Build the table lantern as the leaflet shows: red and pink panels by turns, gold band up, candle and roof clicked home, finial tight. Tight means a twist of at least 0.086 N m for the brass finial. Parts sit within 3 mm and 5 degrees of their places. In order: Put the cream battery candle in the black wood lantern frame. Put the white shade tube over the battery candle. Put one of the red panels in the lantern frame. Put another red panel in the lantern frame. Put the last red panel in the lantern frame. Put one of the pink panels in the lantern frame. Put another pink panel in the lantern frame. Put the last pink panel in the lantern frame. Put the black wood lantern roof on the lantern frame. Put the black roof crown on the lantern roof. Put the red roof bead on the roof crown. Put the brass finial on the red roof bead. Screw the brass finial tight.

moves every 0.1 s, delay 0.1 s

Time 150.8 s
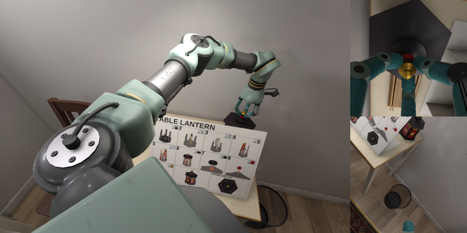C547 R611572232479553582596498526142t500418647i571541647m429541647e601589137 L578628376500600500538500407015t500515647i516493647m487492647e512550356 E552547

L497501501500567500500
L497501501500549500500
L497500501501528500500
hold
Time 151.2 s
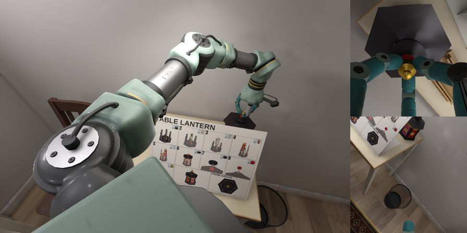C547 R611572232479553582596498526142t500418647i571541647m429541647e601589137 L578628376500600500466500406015t500514646i515492646m486492647e513550356 E552547

hold
hold
L498499501t500492497i489505495m512506495
L498498501500496500500t500497499i496502499m504502499
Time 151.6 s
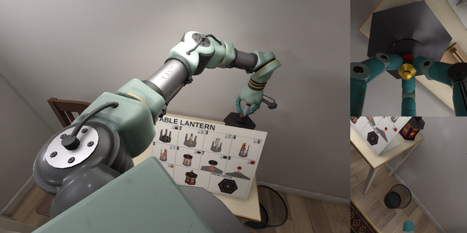C547 R611572232479553582596498526142t500418647i571541647m429541647e601589137 L578628376500600500457500410015t500514646i515492646m486492647e512549356 E552547

L498498501500478500500t500501500i501500500m499500500
L498498501500457500500t500502500i502499500m498499500
L498499500500439500500t500503499i502498499m497498499
L498498500500432500500t500503499i502497499m496498499
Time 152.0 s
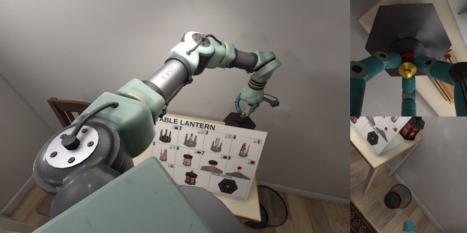C547 R611572232479553582596498526142t500418647i571541647m429541647e601589137 L578628376500600500482500402020t500517647i518491647m485491647e512549356 E552547

L498498499500430500500t500506500i504497500m495497500
L498498499500429500500t500506500i502498500
L498499499500429500500t500504500i501499500
L498499500500429500500t500501500
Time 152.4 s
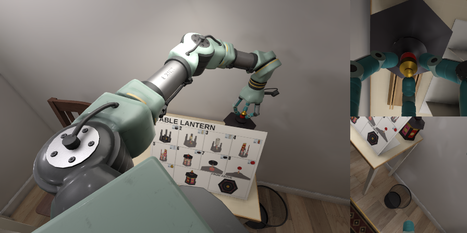C547 R611572232479553582596498526142t500418647i571541647m429541647e601589136 L578628376500600500556500417031t500524646i520488646m480489647e512550356 E552547

L498499500500429499500
L498498500500429500500
L498498500500429500500
L499498499500429500500
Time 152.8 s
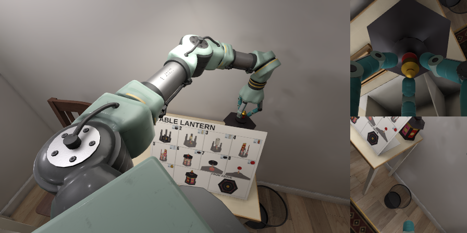C547 R611572232479553582596498526142t500418647i571541647m429541647e601588136 L578628376500600500598500481031t500524646i520488646m479488647e512551356 E552547

L499499499500429500500
L498499499501429500500
L498499499500429500500
L498499500500429500500
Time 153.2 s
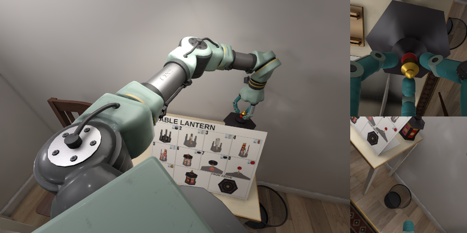C547 R611572232479553582596498526142t500418647i571541647m429541647e601589136 L578628376500600500583500556031t500524646i520488646m479488647e511552356 E552547

L499498500500429500500
L499498500500429500500
L498499499500429500500
L498499499500430500500
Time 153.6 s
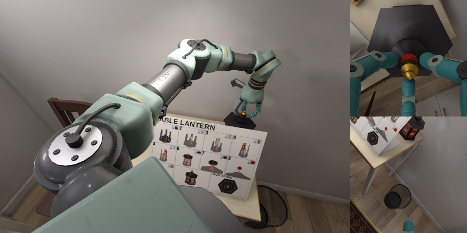C547 R611572232479553582596498526142t500418647i571541647m429541647e601589136 L578628376500600500519500598031t500524646i520488646m479488647e511554357 E552547

L498499499500430500500
L499498499500429500500
L499499500500429500500e504511498
L498499500500429500500
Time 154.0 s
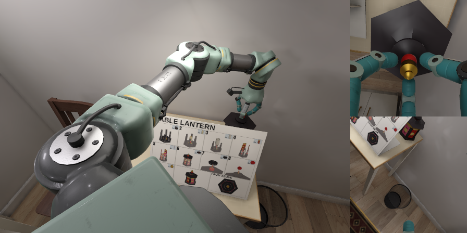C547 R611572232479553582596498526142t500418647i571541647m429541647e601588136 L578628376500600500445500583031t500524646i520488646m479488647e511556357 E552547

L498499500500429500500
L498498500500429500500
L498498499500429500500
L498499499500433500500
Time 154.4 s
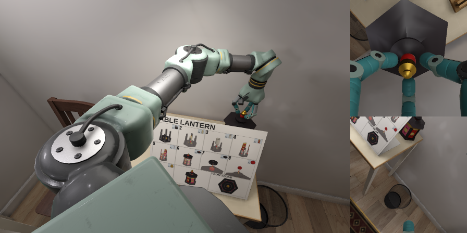C547 R611572232479553582596498526142t500418647i571541647m429541647e602588136 L578627376500600500402500520031t500524646i520488646m479488647e510558357 E552547

L498499499500451500500
hold
L499499499500490500500
hold
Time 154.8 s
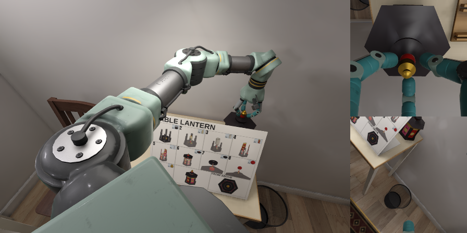C547 R611572232479553582596498526142t500418647i571541647m429541647e602588137 L578627376500600500405500468031t500524646i520488646m479488647e510560357 E552547

hold
L498499500
Lt500496500i496502500m505503500
L498499500
Lt500496500i496502500m505503499
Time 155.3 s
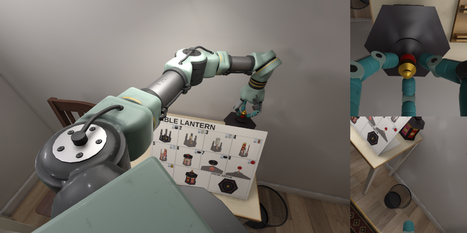C547 R611572232479553582596498526142t500418647i571541647m429541647e602588137 L578627376500600500405500468027t500522646i519489646m481490647e510560357 E552547

Lt500496500i496502500m505503499
Lt500496500i496502500m505503500
Lt500496500i501500500m500499500
Lt500496500m500499499
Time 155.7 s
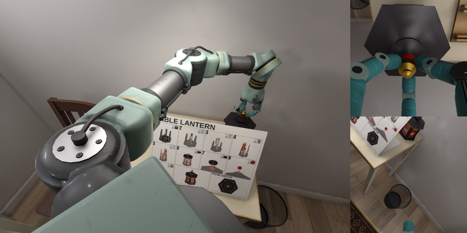C547 R611572232479553582596498526142t500418647i571541647m429541647e602588136 L578627376500600500405500468019t500517646i516491647m485492647e510560357 E552547

L498500499t500501500i498501499m503501499
L498500500500511500500t500497498i492504497m509505496
L499500500500532500500t500493496i487507494m514509493
L498500499500553500500t500490495i485509492m516509491
L498500499500565500500t500491496m516508492
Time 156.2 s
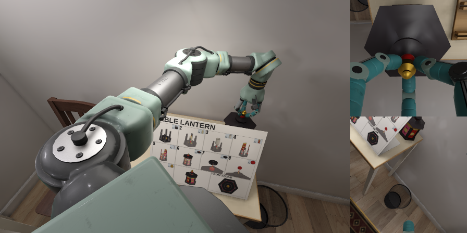C547 R611572232479553582596498526142t500418647i571541647m429541647e602588136 L578628376500600500403500477017t500515646i515491646m485492646e510560357 E552547

L498500499500569500500i487508493m516507492
L498500499500570500500
L498500499500571500500
L498500499500571500500i488509493
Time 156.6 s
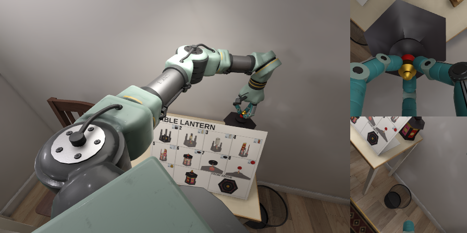C547 R611572232479553582596498526142t500418647i571541647m429541647e602588136 L578628376500600500412500548016t500515645i514491646m485493646e510558357 E552547

L498500499499571500500
L498500499499571500500
L497500499499571500500
L497500499500571500500
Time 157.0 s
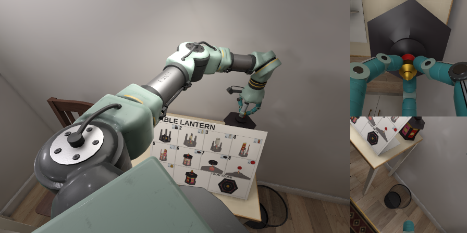C547 R611572232479553582596498526142t500418647i571541647m429541647e601588136 L578628376500600500472500596016t500515646i514492646m485493646e511556357 E552547

L497500499500571500500i488507494m517506492
L497500499500571500500
L497501499500571500500
L497501499500571500500
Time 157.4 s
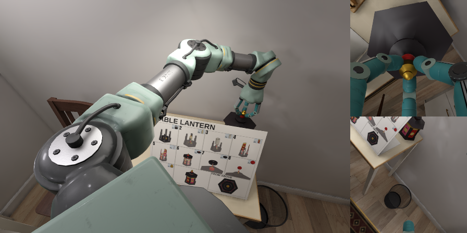C547 R611572232479553582596498526142t500418647i571541647m429541647e601588137 L578628376500600500548500588016t500515646i514492646m486493646e511554356 E552547

L497500499500571500500
L497500500500571500500
L496500500500571500500
L496500500500571500500
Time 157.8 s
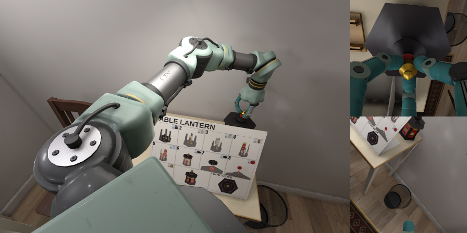C547 R611572232479553582596498526142t500418647i571541647m429541647e601588137 L578628376500600500596500528016t500516646i515493646m486493646e511552356 E552547

L496500500500570500500
L497500500500570500500
L497500500500570500500
L497500501500571500500
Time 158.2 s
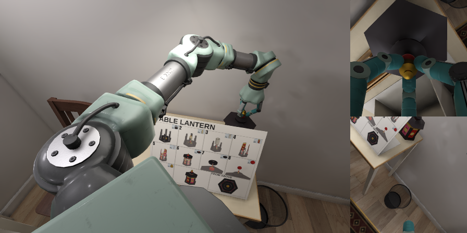C547 R611572232479553582596498526142t500418647i571541647m429541647e601588137 L578628376500600500588500452016t500516646i515493646m487493646e512551356 E552547

L497500501500571500500
L497500500500571500500
L497500500500571500500
L497500500500571500500t500490495i486505494m514506493
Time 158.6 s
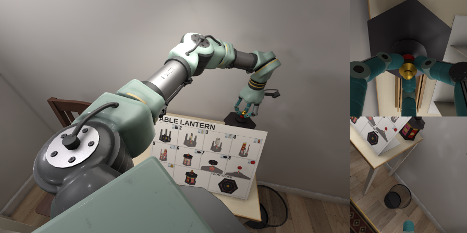C547 R611572232479553582596498526142t500418647i571541647m429541647e602588137 L578628376500600500528500404016t500516646i515494646m487493646e512550356 E552547

L498500500500559500500
L498500500500538500500
L498500500500518500500
hold
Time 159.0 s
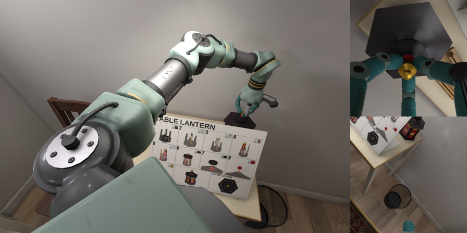C547 R611572232479553582596498526142t500418647i571541647m429541647e602588137 L578628376500600500462500408016t500515646i515493646m487492646e512549356 E552547

hold
hold
L498498500t500493497i489504495m511506495
L498497500500496500500t500498499i496502498m504502498
L498497500500478500500t500501500i501500500m499500500
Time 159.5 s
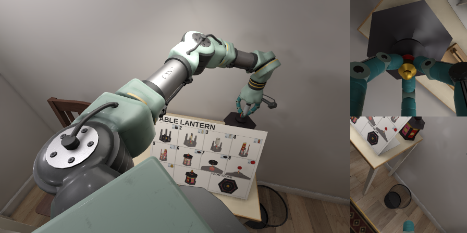C547 R611572232479553582596498526142t500418647i571541647m429541647e602588137 L578628376500600500457500410016t500515646i515493646m487492646e512549356 E552547

L498497500500457500500t500502500i502499500m498499500
L498498500500439500500t500503500i502498500m498498500
L498498500500432500500t500504500i502497500m497498500
L498498500500430500500t500505500i503497500m495497500
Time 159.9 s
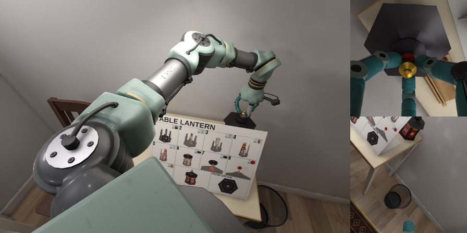C547 R611572232479553582596498526142t500418647i571541647m429541647e602588136 L578628376500600500491500400021t500518646i518492647m485491647e512549356 E552547

L498498499500429500500
L498499499500429500500
L498499499500429500500i500499500
L499499500500429500500
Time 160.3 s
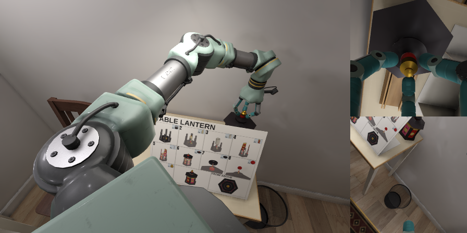C547 R611572232479553582596498526142t500418647i571541647m429541647e602588137 L578627376500600500564500423030t500523646i521489647m480488647e512550356 E552547

L499498500500429500500
L498499500500429500500t500501501
L498499499500429500500
L498499499500429500500
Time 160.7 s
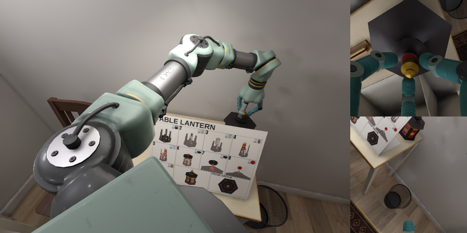C547 R611572232479553582596498526142t500418647i571541647m429541647e602588136 L578628376500600500600500490031t500524646i521488647m480488647e512551356 E552547

L498499499500429500500
L498498500500430500500
L498498500500430500500
L499498500500429500500
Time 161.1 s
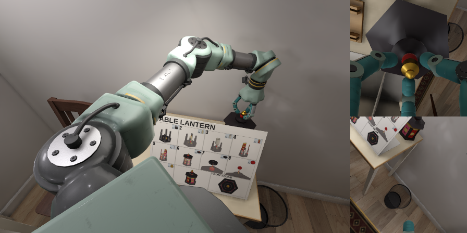C547 R611572232479553582596498526142t500418647i571541647m429541647e602588137 L578628376500600500577500564031t500524647i521488647m480488647e511552357 E552547

L499499499500429500500
L499499499500429500500
L498499499500429500500
L498499499500429500500
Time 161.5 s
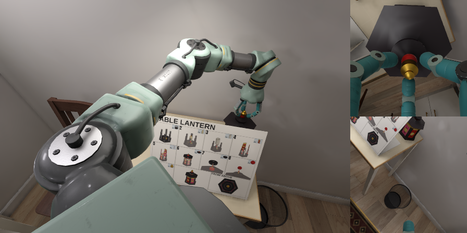C547 R611572232479553582596498526142t500418647i571541647m429541647e602588137 L578627376500600500510500600031t500524647i521488647m480488647e511554357 E552547

L498499500500429500500
L498498500500429500500
L499498500500429500500e502512497
L498499499500429500500
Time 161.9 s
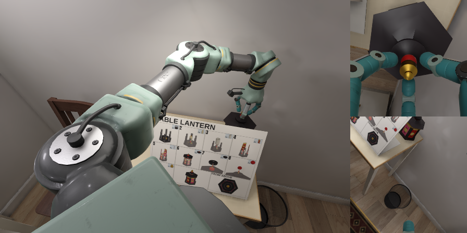C547 R611572232479553582596498526142t500418647i571541647m429541647e602588136 L578627376500600500437500577031t500524647i521488647m480488647e510556357 E552547

L498499499500429500500
L498499500500429500500
L499499500500433500500
L499499500500451500500
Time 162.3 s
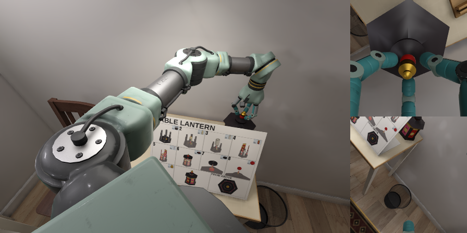C547 R611573232479553582596498526142t500418647i571541647m429541647e601589136 L578628376500600500400500510031t500524647i521488647m480488647e510560357 E552547

hold
hold
hold
hold
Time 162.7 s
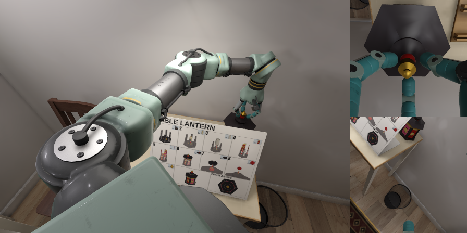C547 R611573232479553582596498526142t500418647i571541647m429541647e601589136 L578628376500600500405500468031t500524647i521488647m480488647e510561356 E552547

hold
L498499499t500494500i495503500m505503500
hold
Lt500494500i495503500m505503500
Lt500494500i495503500m505503500
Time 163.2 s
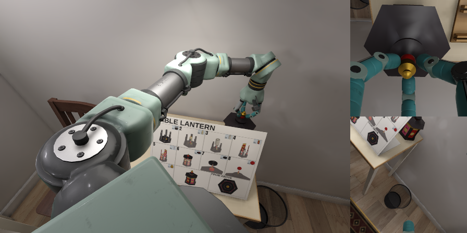C547 R611573232479553582596498526142t500418647i571541647m429541647e601589136 L578628376500600500405500468022t500519647i517490647m484490647e510561356 E552547

L498499500t500494500i499500500m503502500
Lt500494499m501500499
Lt500496497i493504496m507504496
L499500500500503500500t500493495i487508493m512507493
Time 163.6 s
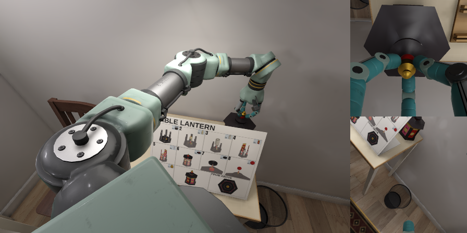C547 R611573232479553582596498526142t500418647i571541647m429541647e601589136 L578628376500600500405500468018t500515648i517490647m485491647e510561357 E552547

L499500500500521500500t500490494i483510491m516510491
L499499500500543500500m515509492
L498499500500560499500i485508492m515508492
L498499500500568499500
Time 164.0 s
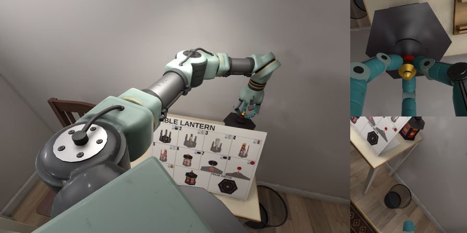C547 R611573232479553582596498526142t500418647i571541647m429541647e601589136 L578629376499600500400500493016t500514646i515492646m485492646e510561356 E552547

L498500500500570500500m515507492
L498500499500571500500
L498500499500571500500
L498500499499571500500
